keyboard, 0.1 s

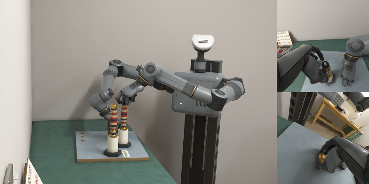R -99 613 1950, 0 100 0, 99 0 -12, 40, tips 17 19 123, 26 75 125, 6 75 125, -13 40 66. L -51 404 1833, -18 90 39, 77 -11 63, 15, tips 17 -24 108, 26 -67 109, 6 -44 66, -13 -42 59. Camera 648, 1 18 98, 100 -4 0

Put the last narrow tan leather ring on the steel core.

L> d10 r6 s14 z9 thumb 1 2 0 index 1 -3 0 middle 0 0 3 ring 0 0 2
